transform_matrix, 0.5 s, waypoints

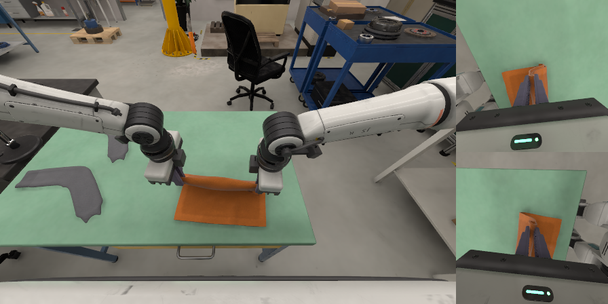R 380 -97 237, 11 -1 -99, -99 9 -11, 12. L 404 151 239, 11 0 -99, 99 -9 11, 12. Base. Head 0 52. Camera 145 0 704, 62 0 -78, 0 -100 0
right matrix: -0.091 -0.990 0.109 0.380 -0.996 0.091 -0.009 -0.097 -0.001 -0.109 -0.994 0.237; gripper: 0.012
left matrix: 0.091 0.990 0.109 0.404 0.996 -0.092 -0.004 0.151 0.006 0.109 -0.994 0.239; gripper: 0.012
base: 0.000 0.000 0.000
head: -0.001 0.899

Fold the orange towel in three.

right matrix: -0.092 -0.981 0.174 0.333 -0.996 0.091 -0.014 -0.093 -0.002 -0.174 -0.985 0.200; gripper: 0.009
left matrix: 0.090 0.981 0.169 0.354 0.996 -0.090 -0.011 0.156 0.004 0.169 -0.986 0.201; gripper: 0.009
head: -0.003 0.899
